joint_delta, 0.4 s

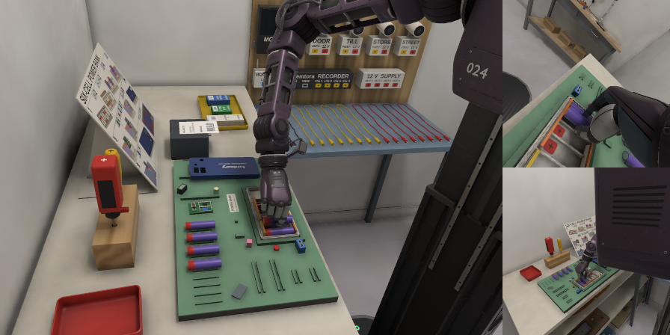R joints 44 66 -99 100 102 -16 -62, 329 -221 49, 1 0 -100, 35 94 0, 7, tips 13 25 105, 13 51 105, 6 38 53, -8 36 47, -18 35 43. Torso joints 870. Base. Camera 736 280 603, -45 -70 -55, -86 51 7

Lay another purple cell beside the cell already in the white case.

R485491525477558470451493t501514496i502487496m500500500r500499501l500500500 B500500500
